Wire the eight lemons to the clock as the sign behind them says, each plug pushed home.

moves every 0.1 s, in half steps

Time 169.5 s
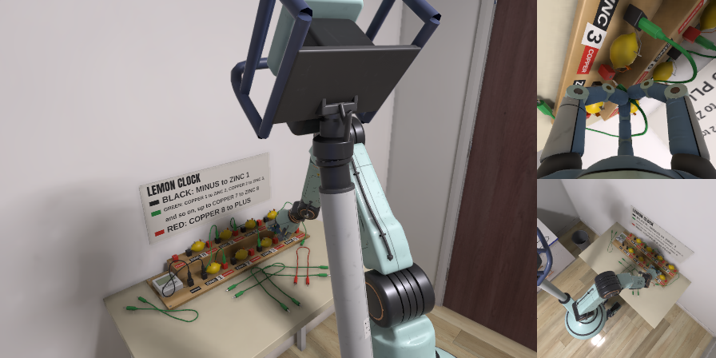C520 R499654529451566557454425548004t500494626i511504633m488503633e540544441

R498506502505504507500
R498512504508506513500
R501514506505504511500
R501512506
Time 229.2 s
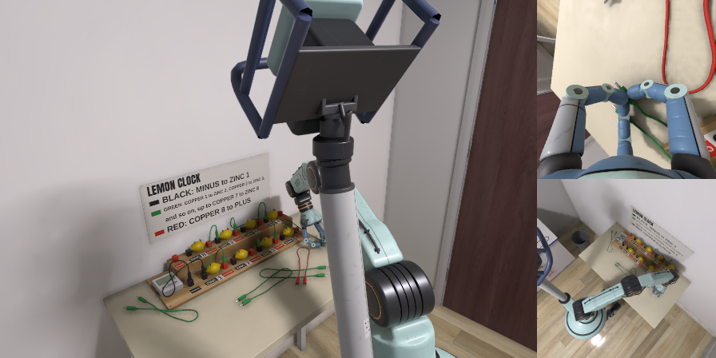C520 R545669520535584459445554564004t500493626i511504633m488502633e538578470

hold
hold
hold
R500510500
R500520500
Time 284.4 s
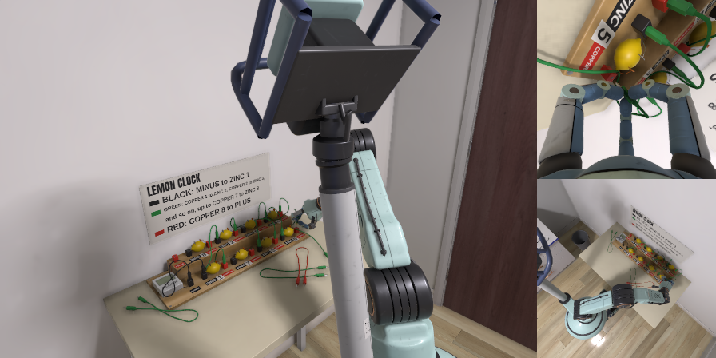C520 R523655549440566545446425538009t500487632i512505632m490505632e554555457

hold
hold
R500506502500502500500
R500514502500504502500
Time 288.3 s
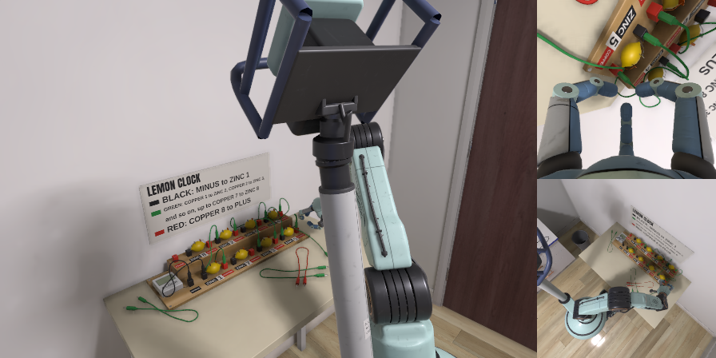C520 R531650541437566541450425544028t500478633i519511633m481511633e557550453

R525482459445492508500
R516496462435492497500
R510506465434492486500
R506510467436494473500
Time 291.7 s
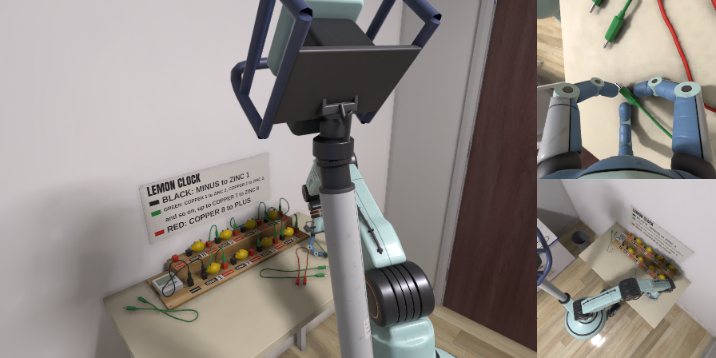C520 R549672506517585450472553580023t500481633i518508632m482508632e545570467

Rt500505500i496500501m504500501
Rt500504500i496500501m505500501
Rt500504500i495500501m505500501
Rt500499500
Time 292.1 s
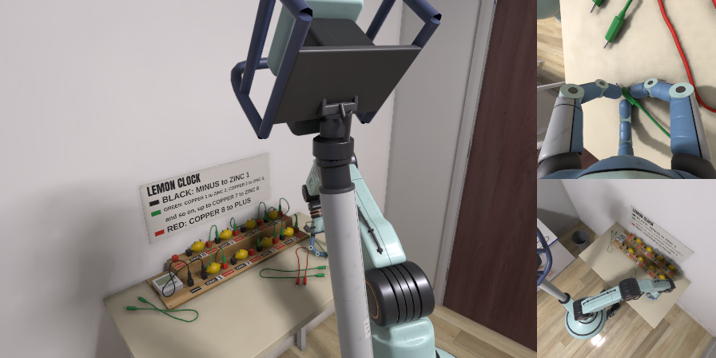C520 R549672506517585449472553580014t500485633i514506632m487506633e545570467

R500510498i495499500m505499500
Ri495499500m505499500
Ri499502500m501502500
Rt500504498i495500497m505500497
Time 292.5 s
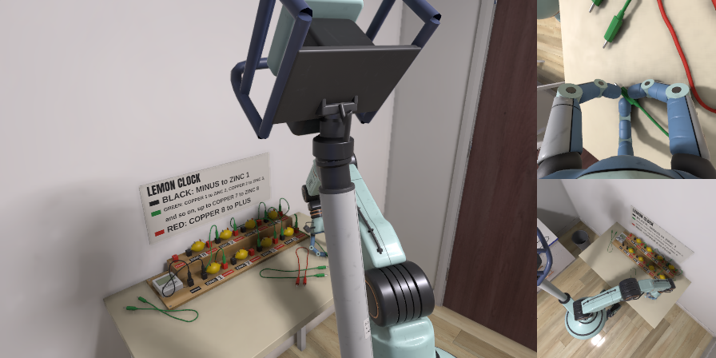C520 R549672506517585449472553580012t500483632i512504632m488504633e545570467

hold
hold
Ri495500497m506500497
Ri494499497m507499497
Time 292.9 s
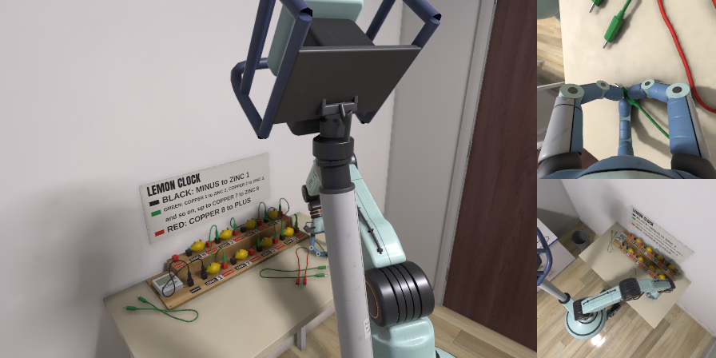C520 R549672506517585449473553580009t500486630i512504632m489504632e545570467

Rt500502500i493499496m507499496
R500502498i492498495m508498495
R500486498
R496464498500500502500t500502500i490497494m510498494
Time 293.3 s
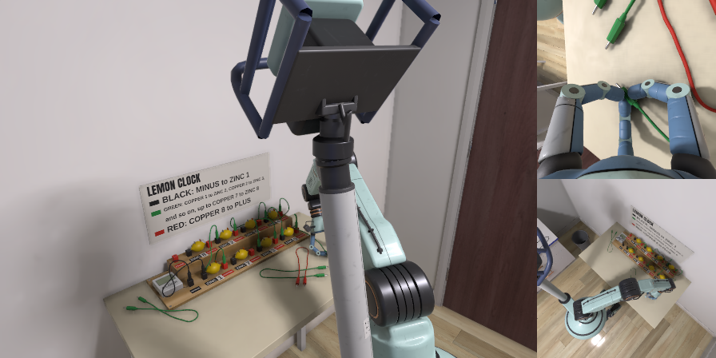C520 R549670506517584449472554580008t500488630i512504632m489504632e545569467

R488440499505498507500m511497493
R476424499512496517500t500502500i489497493
R461414494518490530500t500502500i488497492m512496492
R445410490525486539500t500502500i487496491m513496491
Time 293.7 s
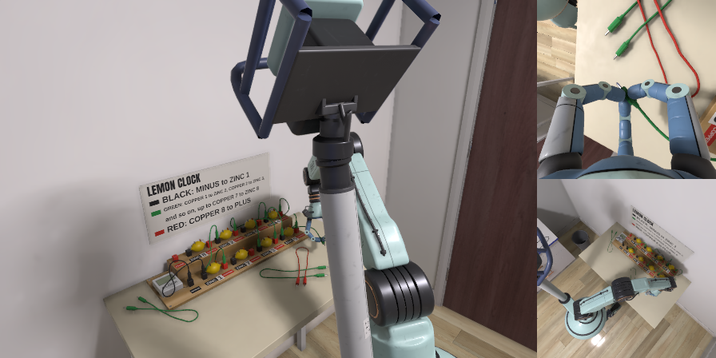C520 R542654506505591459460540583007t500489629i512504632m489504632e545557458

R430410488530482547500t500502500i486496490m514496490
R422412487534478550500m514496489
R420414487538476550500i485496489m515496489
R418422491542474548500
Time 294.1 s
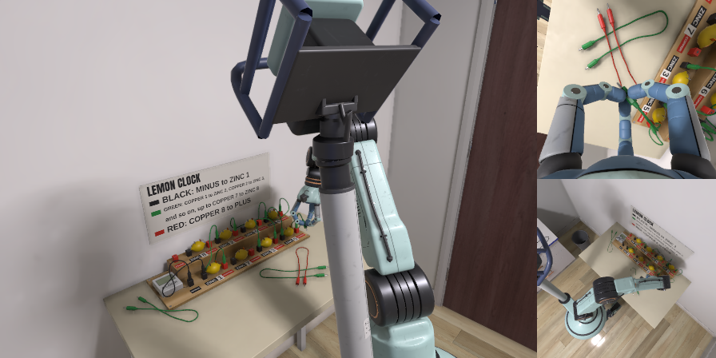C520 R524635503476595483439499580007t500490629i511504632m489504632e547540439

R410430502546474547500
R406446519547474543500m515497489
R406468539547476537500t500500501
R402484558546480533500m515497488
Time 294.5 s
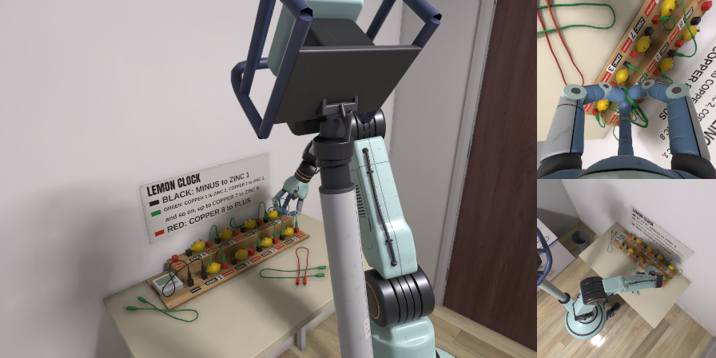C520 R503625509449586507433455559007t500490629i511505632m489504633e547534427

R405496565544482529500m516497488
R403502570543484523500t500500502
R406506571540488517500
R405516569538490514500i485496489
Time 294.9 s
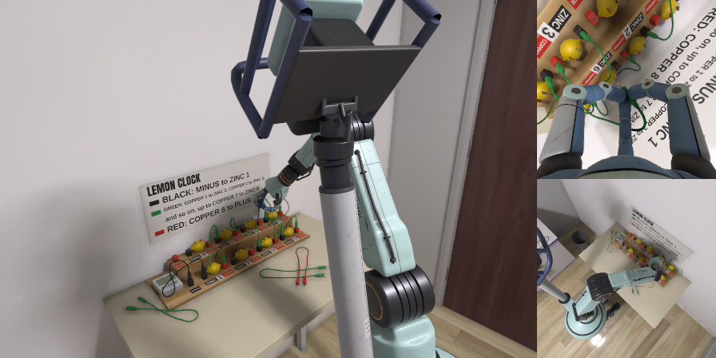C520 R485625523436574523436433537007t500490629i511505632m489504633e543538434

R414538560531492510500m516498488
R427558549523494505500
R450570534t500499502
R472570519504500500500t500505497i486494490m514494490
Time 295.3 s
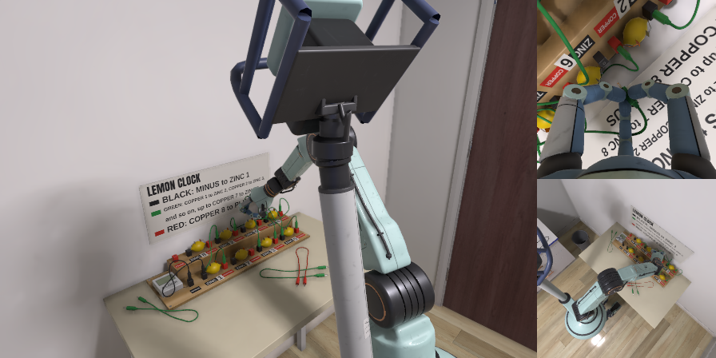C520 R469637534432566531437425522007t500490630i512505632m489504633e536547444

R485562508
R491544505
R496522502t500504499
Ri486494490m515495489
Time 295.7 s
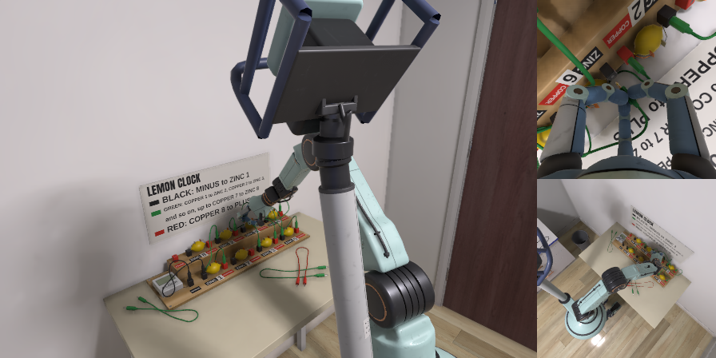C520 R467644535432566532437425522004t500494626i511504633m489503633e533552449

hold
hold
hold
hold
hold
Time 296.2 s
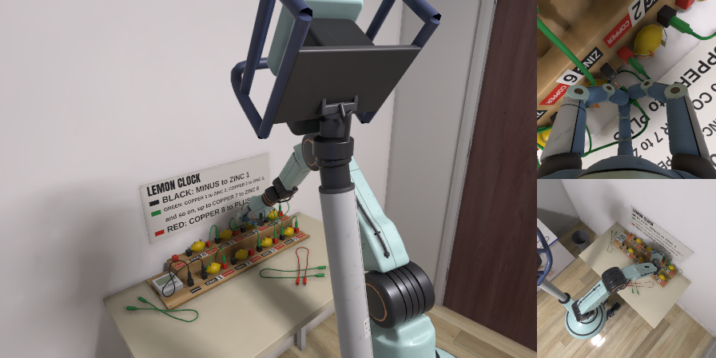C520 R467644535432566532437425522004t500494626i511504633m489503633e533552449

R498508498504500504500
R498514500507498509500
R498514502507498511500
R498512502507500511500
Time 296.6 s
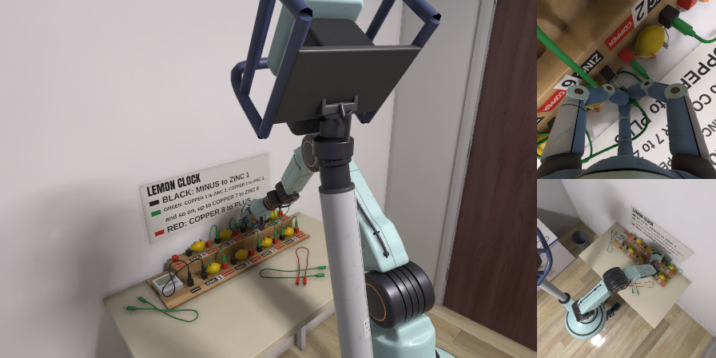C520 R467646535428560534442421518003t500494626i511504633m489503633e533553450

R500508502505500507500
hold
R500500500
hold
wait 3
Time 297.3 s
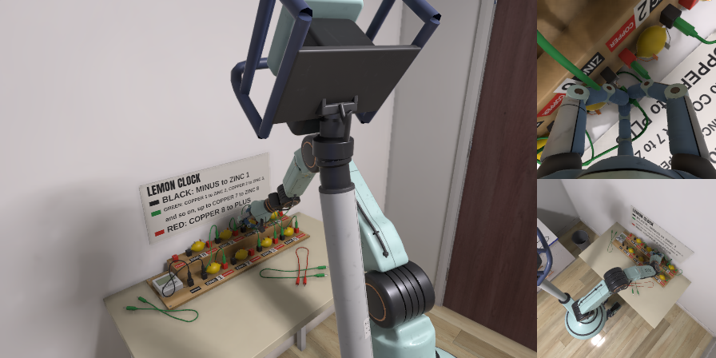C520 R466647535427558535444419517003t500494626i511504633m489503633e533554451

hold
R498502502
R496504504
R495504507
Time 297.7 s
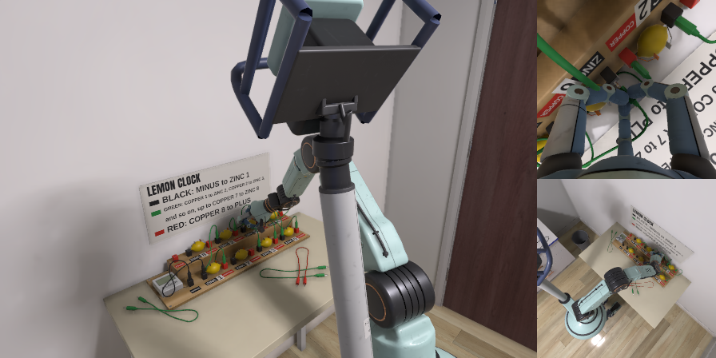C520 R466647536427558535444419517003t500494626i511504633m489503633e533555451

R495504507i485494489m516495489
R496508504
R500508500
R500506500
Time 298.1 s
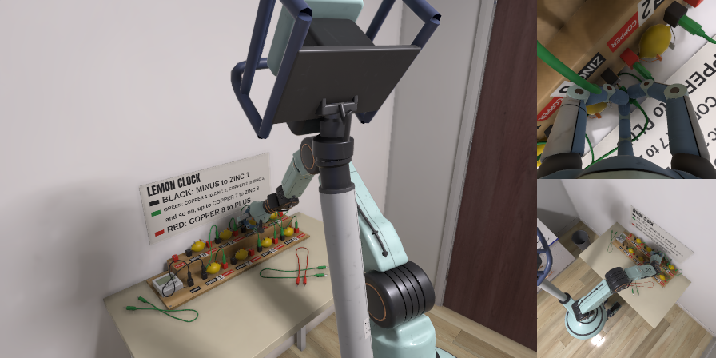C520 R466649537427558535444419517003t500494626i511504633m489503634e533556452

hold
R500502500
hold
hold
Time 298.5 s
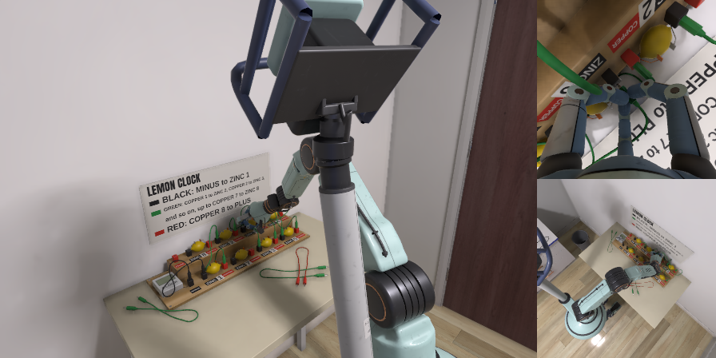C520 R466649537427558535444419517003t500495626i511504634m489502634e533556452

hold
hold
R502504498503500506500
R504508496505500509500t500505499i480491483m521492483
R506516497505500506500t500506498i479490482m522491481
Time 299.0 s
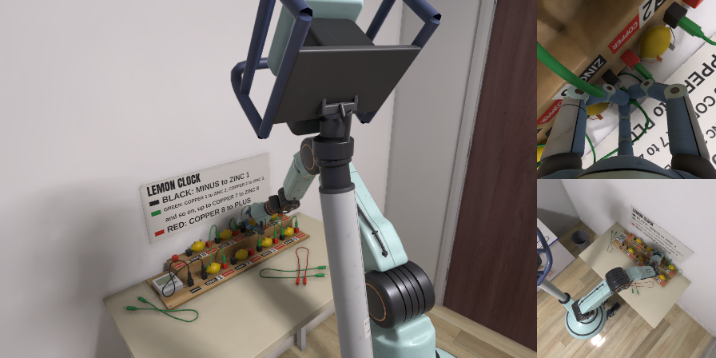C520 R466649536425555536447417515003t500495626i511504634m489503634e533556453

R502522500502500502500
R502524500i478490481
R502528500t500503501i478489481m523490480
R502532500
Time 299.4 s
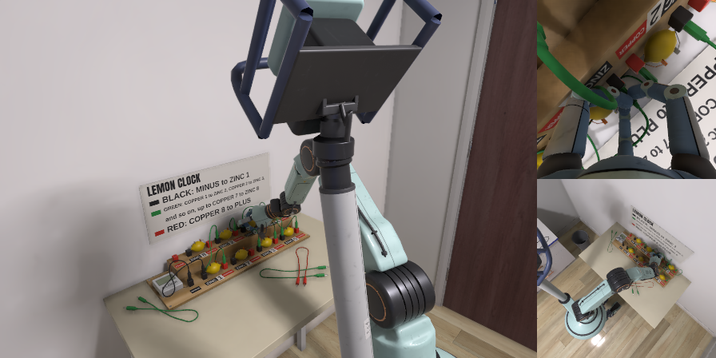C520 R466652536424553537448416514000t500501622i510505633m489503634e533558454

R502534500
R500534500i478487481m524489480
Rt500499503
hold
Rt500499503
R500528500m523488481
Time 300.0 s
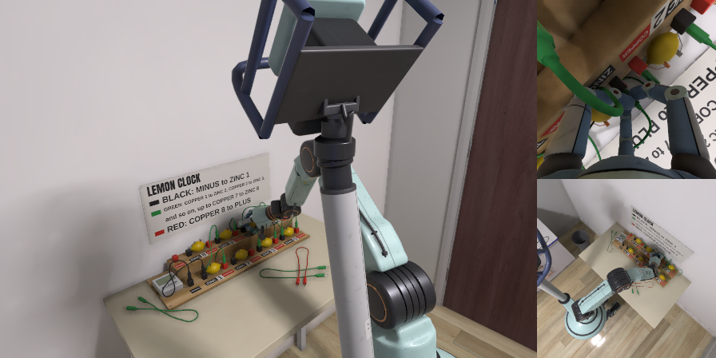C520 R466652536423552538448415513002t500503622i510507634m489505634e532559455

R500518500t500493506i485490487m517491486
R500508500t500483509i498497495m503499494
R500498500t500478510i508503499m493506498
R500490502t500480508i510505499m492507498
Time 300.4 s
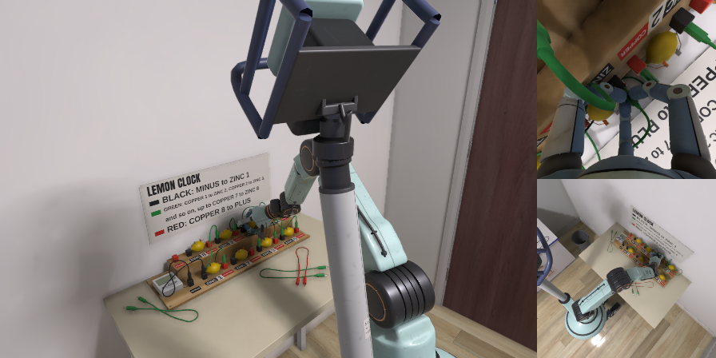C520 R466651536424554537447416514012t500489629i513507632m486506632e533558454

R500490502t500482505i510506500m492508500
Rt500484505i505503500m495504500
Rt500488503i501501500m498501500
Rm500499500
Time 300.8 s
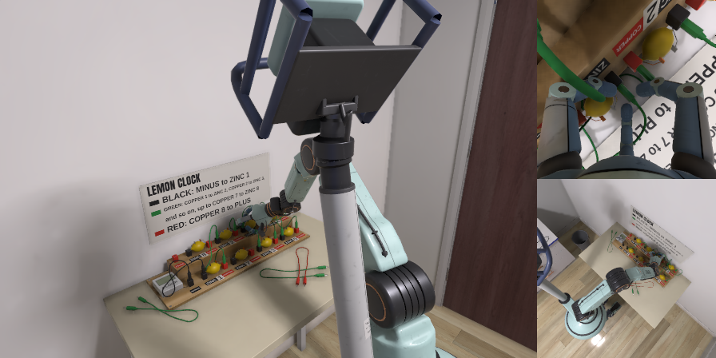C520 R466650536424554537447416514031t500476632i520511632m480512632e533557453

R500506500
R502504500t500494503
R513494494
R529480487t500496503
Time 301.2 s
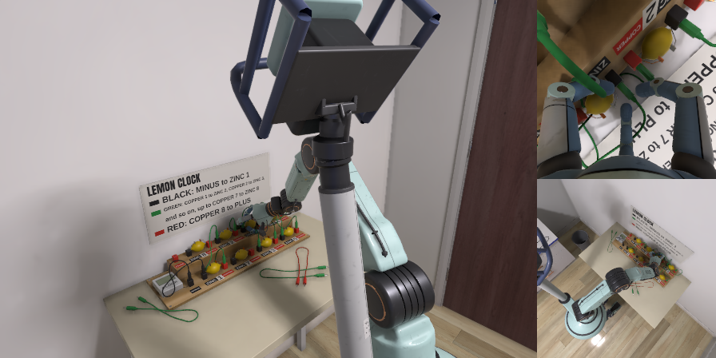C520 R467649536424554537447416514032t500473633i519511632m480511632e534556453

R542466477
R551458470t500504499
R563458456495496493500t500506498
R570462444488490483500t500506498
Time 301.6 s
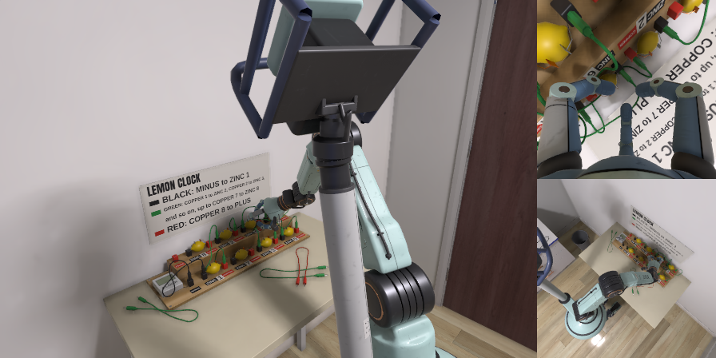C520 R478641529425556536445417515031t500474634i519511632m481511632e539547445

R571472435485486474500
R572484429482482464500
R568492428481480456500
R564500428480482448500
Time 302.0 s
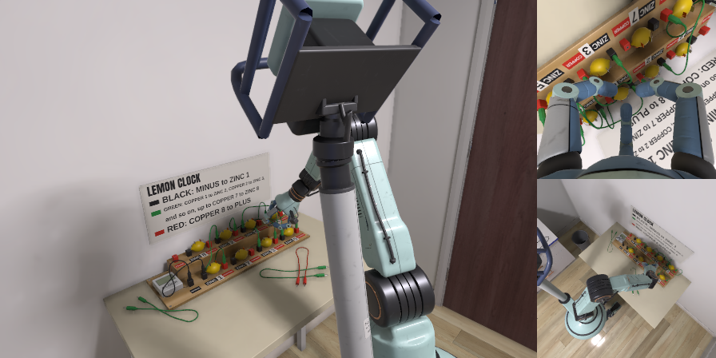C520 R496638511441579517423439516029t500478633i519511632m481511632e545538433

R557510433483482444500
R553518437487482439500
R552528442491482437500
R546536444495480436500
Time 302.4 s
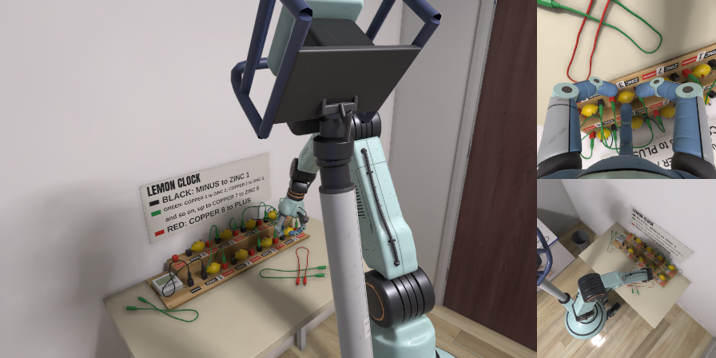C520 R509643497479598505402479507029t500478633i519511632m481511632e544534426

R542544447498478434500
R540550447503476435500
R540554447505474437500
R542556445505472441500
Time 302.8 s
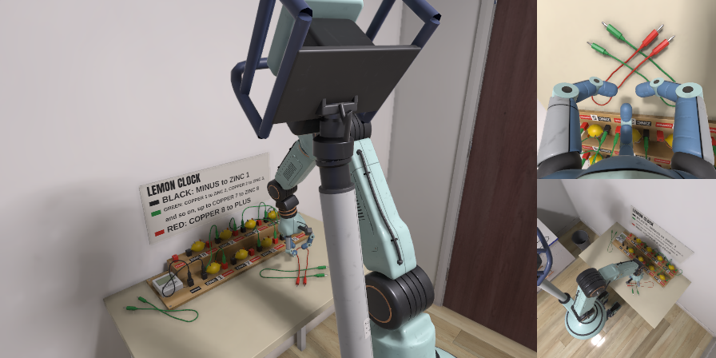C520 R520654486525597507404525489029t500478633i519511632m481511632e538535425

R540552447506470449500
R537548451505472457500
R532540460502478468500
R525530471499484478500
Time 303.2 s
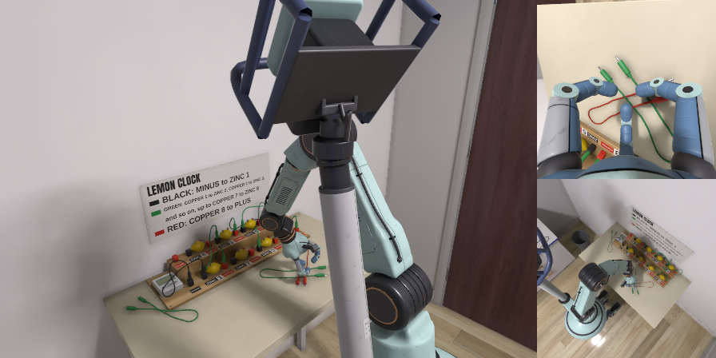C520 R528663477549586517418551474029t500478633i519511632m481511632e531539427

R514518482499492488500
hold
R500500500500500500500
hold
R502500502
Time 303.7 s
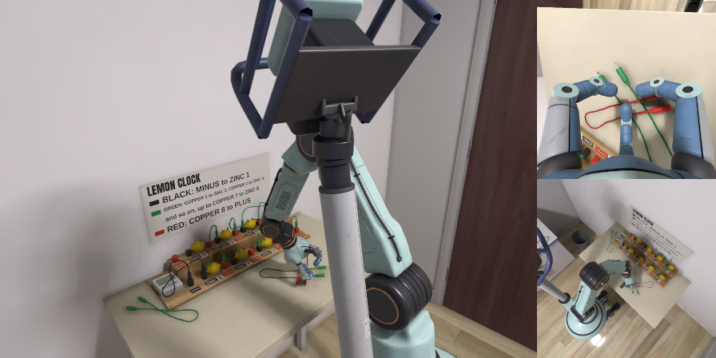C520 R529664475551584518421554472029t500478633i519511632m481511632e529540427

R517506504
R531512506500498500500
R537520508
R535526506500498500500
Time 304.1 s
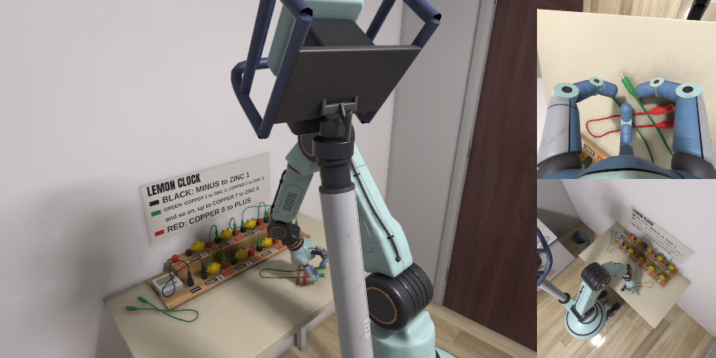C520 R536668477551584518421554471029t500478633i519511632m481511632e530540429

R525528505
R514524502500504500500
R504516504500534500500
R502506504500560500500
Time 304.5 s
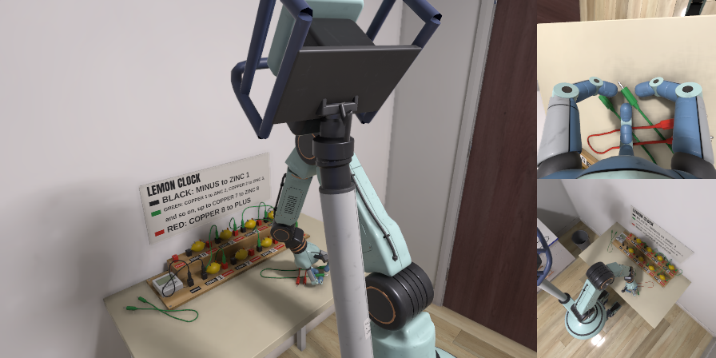C520 R538672477553584510417554484028t500478633i519510632m481511632e529543434

R500508504500546500500
R500512502i500501501m500501501
R500512500
Ri499504502
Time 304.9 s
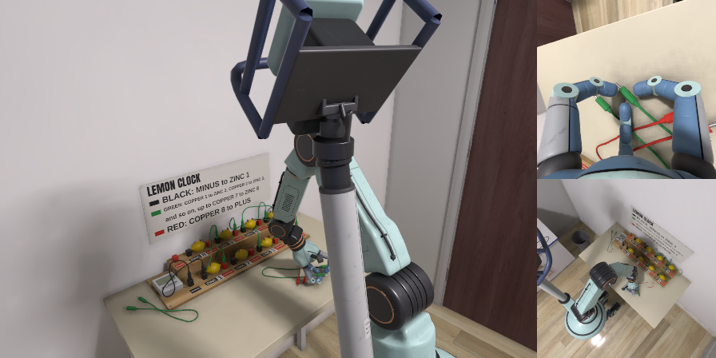C520 R538672477553585503416553496026t500478633i519507631m482508631e528545437

Ri500505502m499504503
hold
Rt500505500i495503502m503501503
Ri495502501m503501502
Rt500505500i495501501m504500501
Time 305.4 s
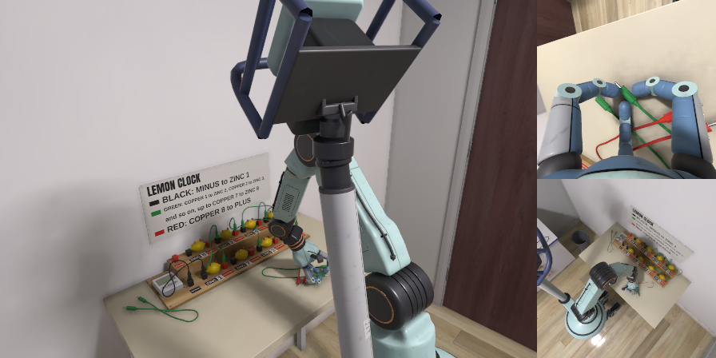C520 R538672477553585503415553496020t500482633i517506632m483507632e528545437

Rt500504500i495501501m505500501
Rt500501500i495501501
Rt500499500i495501501m505500501
Ri495500500m505500500
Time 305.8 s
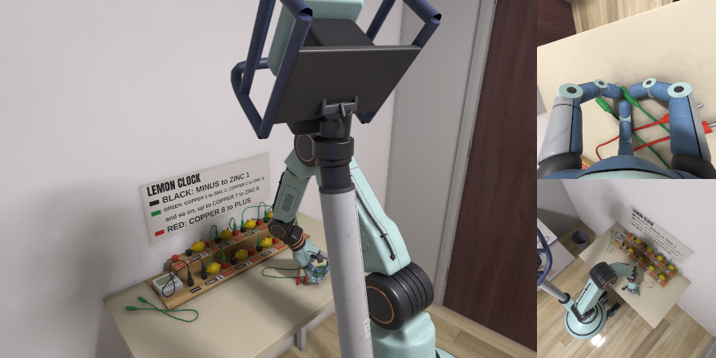C520 R538672477553585502416553496014t500483632i514504632m487505632e528545437

Ri494500500m505500500
Rm503501500
Rt500502499i496502498m503501498
Rt500504498i495501497m505500497
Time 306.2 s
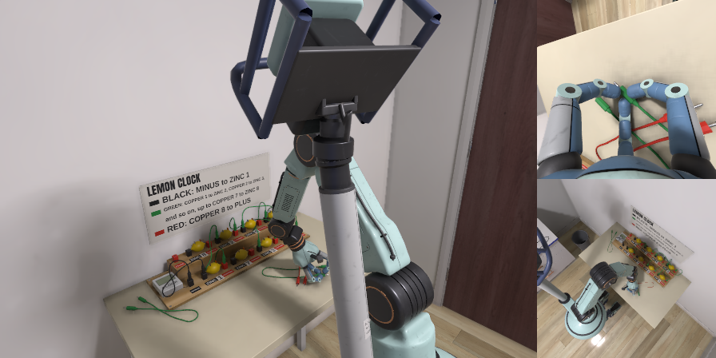C520 R538672477553585502416553496012t500482632i512503633m488504632e528545437

hold
Rt500503499i494500497m506499497
Ri493500496m507499496
Rt500502500i492499496m508499496
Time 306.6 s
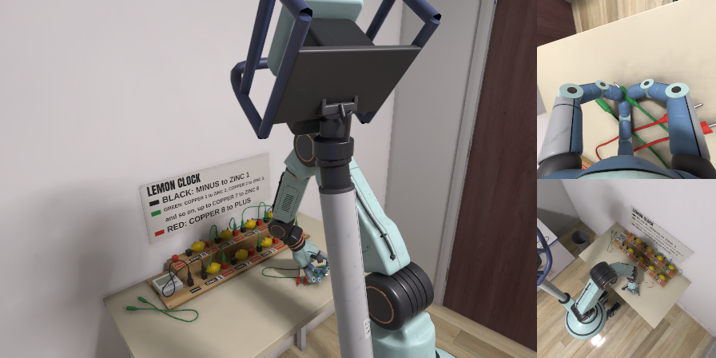C520 R538672477554584502416554496010t500486630i512503632m489504632e528546437

R504504500t500502500i491499495m509498495
R504490500
R502472500500502500500t500502500i490498493m510497493
R498446500504504504500t500502500i489497492m511497493
